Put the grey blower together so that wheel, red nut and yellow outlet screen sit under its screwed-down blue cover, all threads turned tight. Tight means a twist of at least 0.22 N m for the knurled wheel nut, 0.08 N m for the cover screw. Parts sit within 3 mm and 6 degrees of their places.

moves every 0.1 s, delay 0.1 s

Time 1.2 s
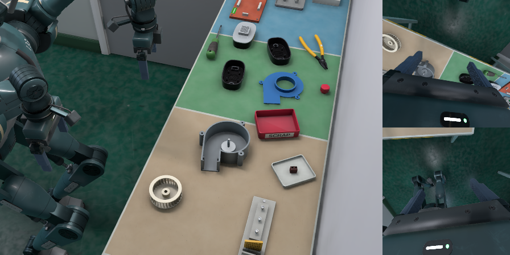C549 R417705414500600500488500401110e356661371 L469708492500600500512500599110e432664556

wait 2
R500500499
R499500497500501500500
R498500495501502499500
R498500494501503499500e492502499
R498500492501504499500e490500500
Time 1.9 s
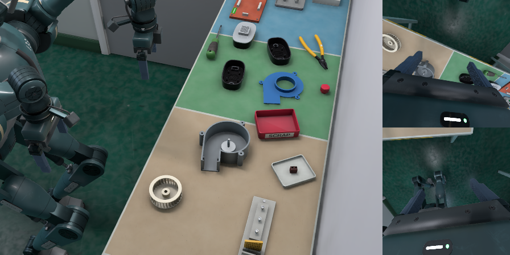C549 R416705412501600501486501401110e354662370 L469708492500600500512500599110e432664556

R497499491501504499500e489502498
R496500489501504498500e488505497
R496501488502505498500e487507496
R495501487502506498500e486508496
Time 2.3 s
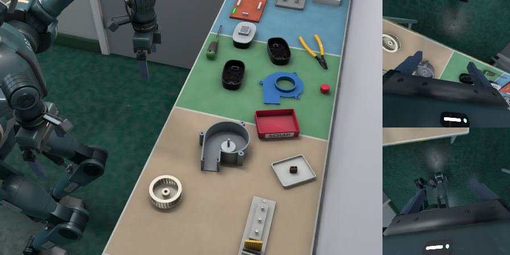C549 R415705409503600502480502402110e350663370 L469708492500600500512500599110e432664556

R495502486503506498500e485509496
R494503486504506498500e484511495
R494504486504506498500e484512495
R494505487504506498500e485514495
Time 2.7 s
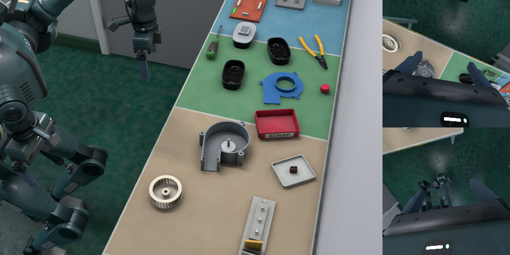C549 R413706402507600507470509405110e341669367 L469708492500600500512500599110e432664556

R494506487505506498500e485516495
R494508488505505498500e485517494
R494509490506504498500e487519494
R495510492507504498500e489521494
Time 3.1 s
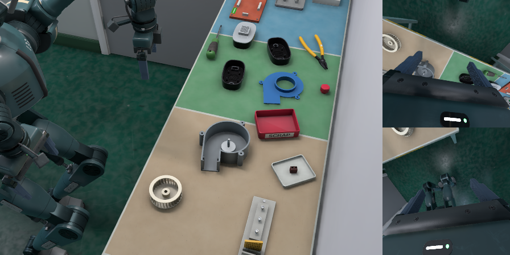C549 R410708397510599513464516408110e336674365 L469708492500600500512500599110e432664556

R496512493507504498500
R498513496507503499500
R499513498507501499500e497522494
R500513501507500499500e499524493
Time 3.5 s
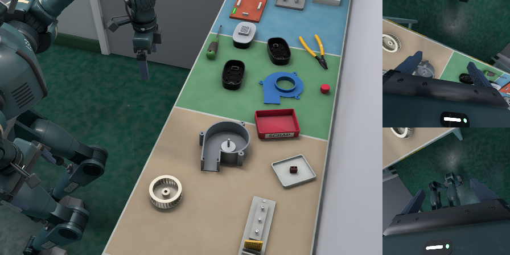C549 R409713394514596523459527413110e332684362 L469708492500600500512500599110e432664556

R502514503507499499500e502525493
R504514506506499499500e505525493
R505513509506498499500e508523494
R506512511506496499500e509521494
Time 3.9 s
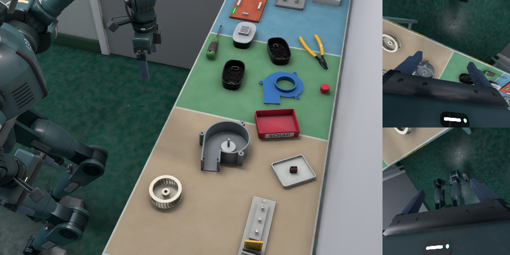C549 R410720395516592535461538416110e334697359 L469708492500600500512500599110e432664556

R506512513505495500500e514517495
R507510514503495500500e516515494
R508510516503494500500e517513495
R508508517502493500500e519509495
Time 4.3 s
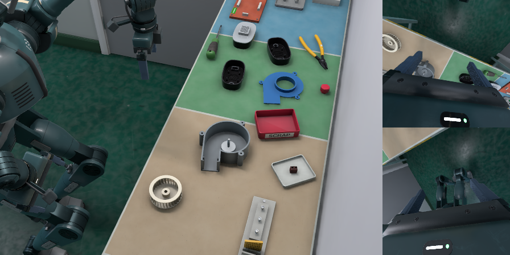C549 R412725400514590542466544417110e338703357 L469708492500600500512500599110e432664556

R507508516500493500500e519506496
R507506516499493500500
R506506516499493500500
R506505515498493501500e521500499
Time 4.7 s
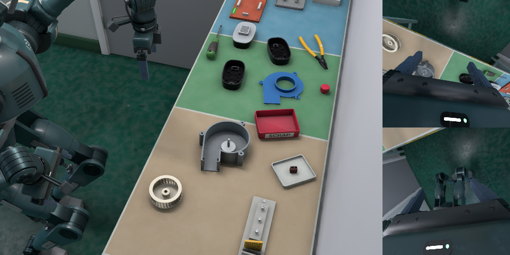C549 R415728407509589544475545414110e347706356 L469708492500600500512500599110e432664556

R505504514496493501500e519493500 Le500498501
R504504512495494500500e516489500 Le499499500
R504503511493494500500e516485502
R503503509492494501500e517483502
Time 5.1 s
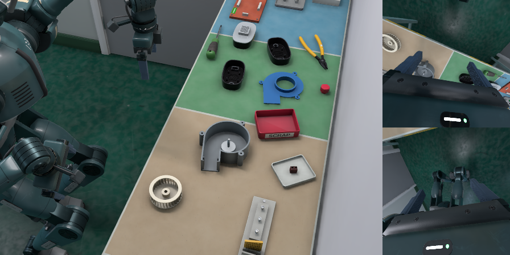C549 R418730414504591540484540410110e356703355 L469708492500600500512500599110e431664556

R502503506491495501500e513481502
R501502502492496501500e511483503
R501502500492497500500e508484503
R501502499493498500500e505485503
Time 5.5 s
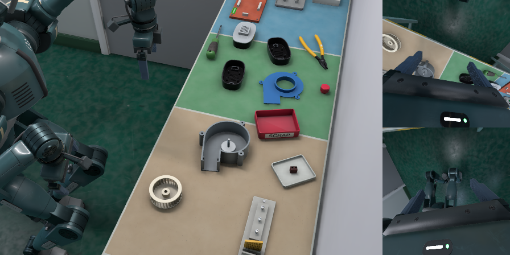C549 R419731416501595530489530405110e360697356 L469708492500600500512500599110e431664556

R500501497493499500500e504484504
R500500495492499500500e503484504
R500500494492500500500e501484504
R499500494493501501500e499483504
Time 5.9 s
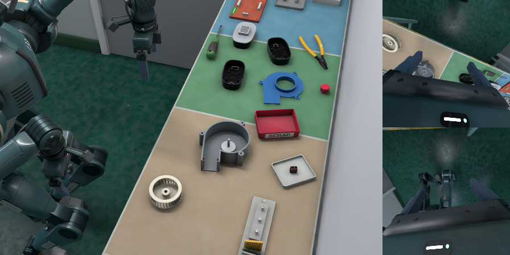C549 R419732415500598519492519402110e362690358 L469708492500600500512500599110e431664556

R499499493494501500500e498485504
R499499493494501500500e497488503
R499499493494501500500e498489503
R499499493495501500500e497489503
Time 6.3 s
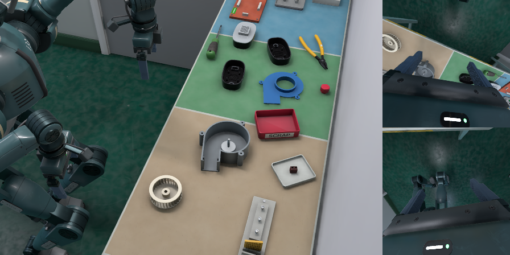C549 R418732412500600508490508401110e361683360 L469708492500600500512500599110e431664556

R499498493496501500500e496490503
R499499494497501500500e497493503
R499499495497501500500e497494502
R499499496497501500500e498494502
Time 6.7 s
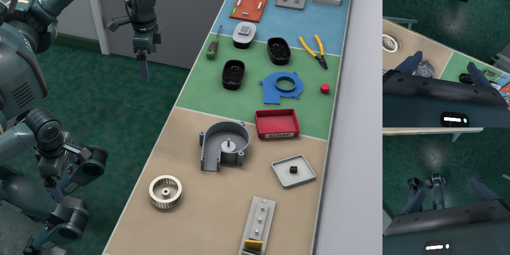C549 R418731409500600503489503401110e360680361 L469708492500600500512500599110e431664556

R499499497e498496501
R499500498e498498501
Re499500500
R500500500
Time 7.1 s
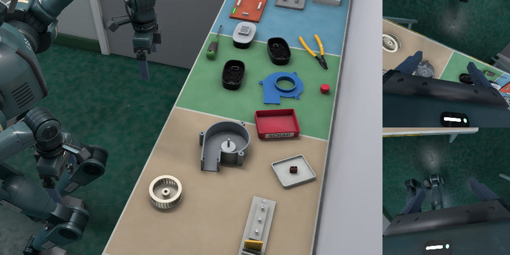C549 R418731408500600500488500401110e359678361 L469708492500600500512500599110e431664556

hold
hold
B501501499
B505503497
B513508493
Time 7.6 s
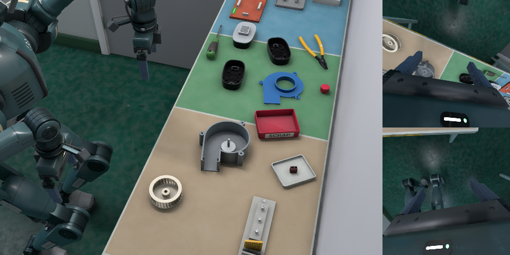C549 R418731408500600501488501401110e359678362 L469708492500600500513500599110e433664556

B522514488
B529519484
B536522480
B542526477
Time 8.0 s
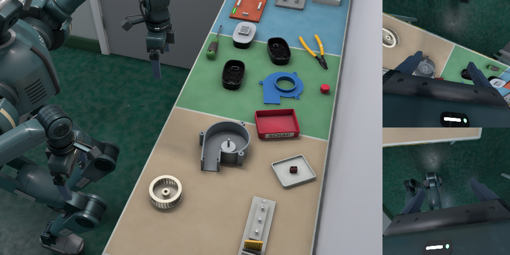C549 R425731410500600501484501401110e364678365 L480708492500600500516500599110e443664558

B548529474
B552532471
B555534469
B557535469
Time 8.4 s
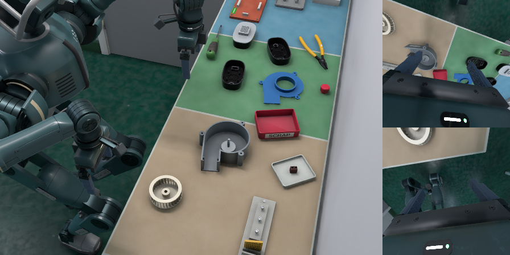C549 R442731414500600501476501403110e376678374 L503708491500600500525500597110e469664559

B557535469
B556534469
B554533469
B551531471
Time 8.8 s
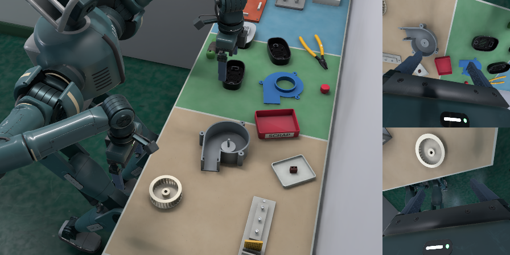C549 R461731417500600501467501406110e391678383 L529708488500600500534500594110e502664559

B547528474
B542525477
B535522481
B527518485
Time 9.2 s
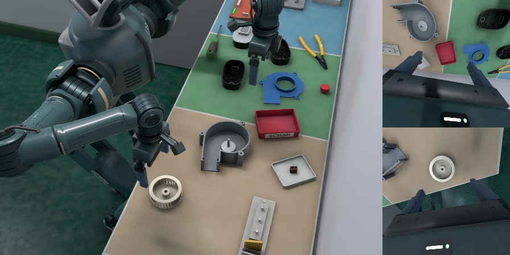C549 R478731418500600501459500409110e407678391 L552708483499600500541500591110e535664555

B520513489
B512507493
hold
hold
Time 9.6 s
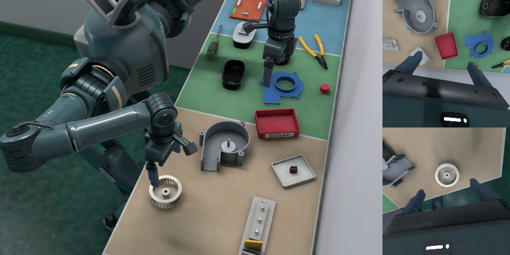C549 R482731417500600501457500410110e411678392 L558708481499600500544500590110e543664554

hold
hold
hold
hold
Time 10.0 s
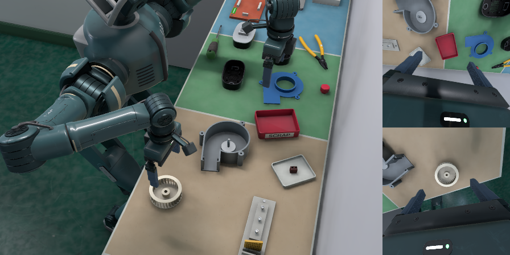C549 R482731418500600501457500410110e411678392 L557708481500600500543500590110e542664554

R499501500500500500460 L500500500500500500460
R497504501500500500460 L502502501500500500460
R495509501499501500460e497512496 L505505503500500499460
R496519500499501500460e499519493 L512512509499499498460
R498528500500500500460e502523492 L521520514499498497460
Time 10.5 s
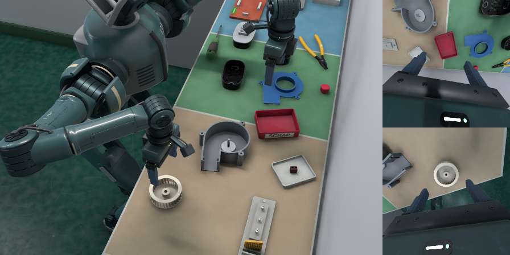C549 R480735418500600500456500410082e411683391 L560711483501600499543500590083e543665556

R500530501500500500460e502521493 L529527520499497496460
R500528500500500500461e502517495 L534532523499497495500
R500522500e502514496 L535534525498497495500
R500516500e501512497 L536535525498497495500
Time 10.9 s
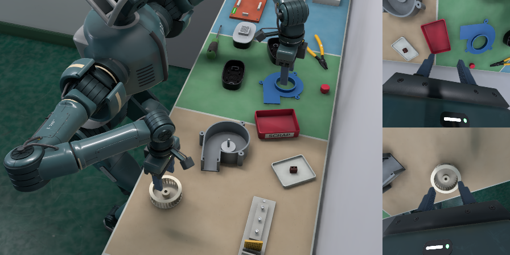C549 R480747418500600500456500410046e412691388 L573724492508600498539499592047e548671565

R500511501e501509498 L537536525498497494500
R500506500e501505499 L537534525498497494500
R500502500 L537531526498496495500
L536527526498496495500
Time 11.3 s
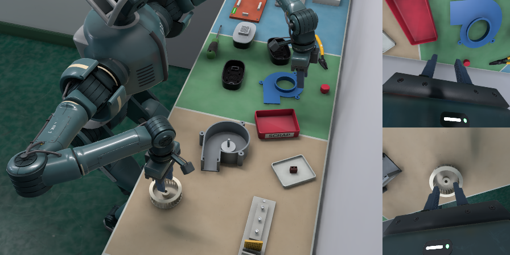C549 R480750418500600500456500410034e412694387 L589739504516599495534499594043e551678575

L536519525498497494500
L536512525498497494500
L535509524498497495500
L533509523498497495500
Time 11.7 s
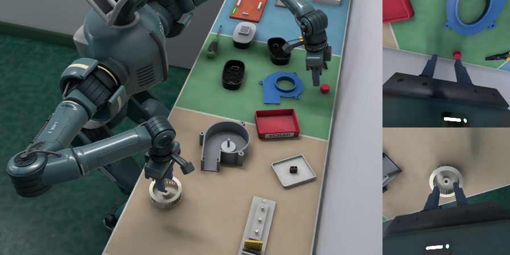C549 R480750418500600500456500410034e412694387 L603745513523597493530499595043e551683580

L527510519498498496500
L519510513499498497500
L510507506e500502501
L504504502e499498500
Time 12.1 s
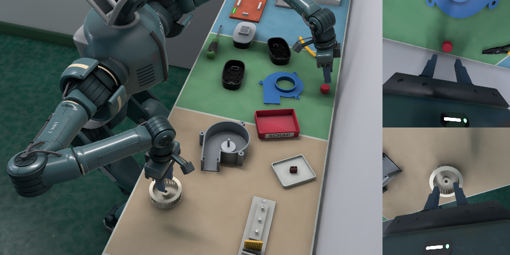C549 R480750418500600500456500410034e412694387 L613750520528596492527500596043e552687583

hold
L500500500
hold
hold
R500510500501500500500
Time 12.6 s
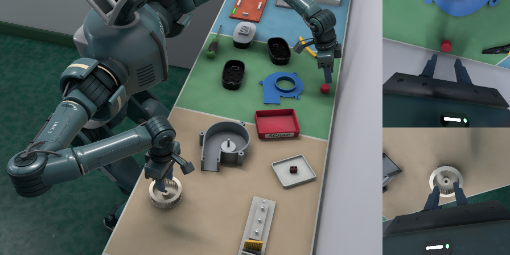C549 R480750418500600500456500410034e412693387 L614750521528596492527500596043e552687583

R499519501e499512498
R499520501501500500500e498515497
R500517501e500511498
R500516500e502508499
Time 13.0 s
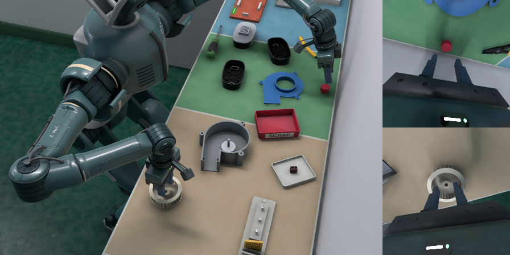C549 R480758418500600501456501410034e412698387 L614750521528596492527500596043e552687583

R500516500e502508499
R500512500
R500507500
hold
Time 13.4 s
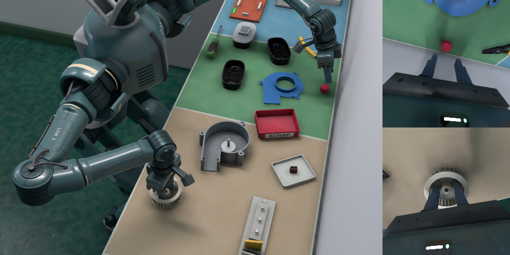C549 R480763418500600501456501410034e413700386 L614750521528596492527500596043e552687583

hold
R500500500500500500496
hold
R500500500500500500496
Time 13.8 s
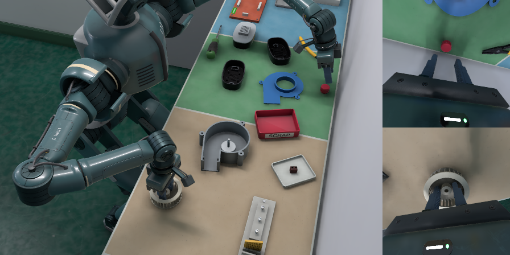C549 R480764418500600501456501410030e413700386 L614750521528596492527500596043e552687583

hold
R500500500500500500496
hold
R500500500500500500496
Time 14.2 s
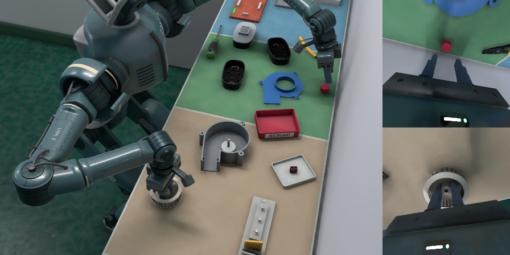C549 R480764418500600501456501410022e413700386 L614750521528596492527500596043e552687583

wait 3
R500496500
R500490501
R501478501
R503467502
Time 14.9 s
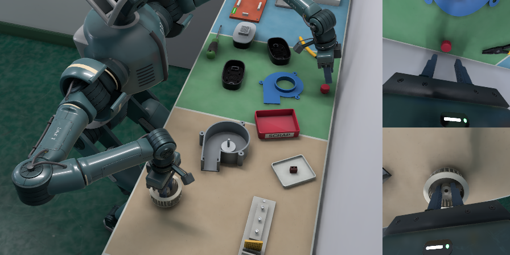C549 R480760418500600501456501410022e412700386 L614750521528596492527500596043e552687583

R509463507
R518465515
R529476525e542468501
R537489532e553466505
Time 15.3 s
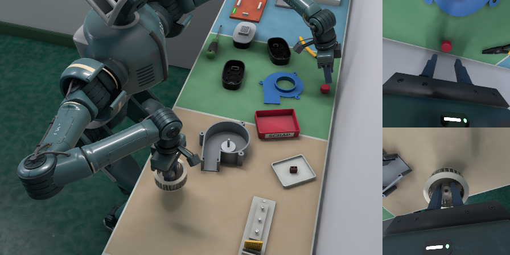C549 R488745424500600501456501410022e423690386 L614750521528596492527500596043e552687583

R540497535
R540500535
R541501536
R541501536e553485521
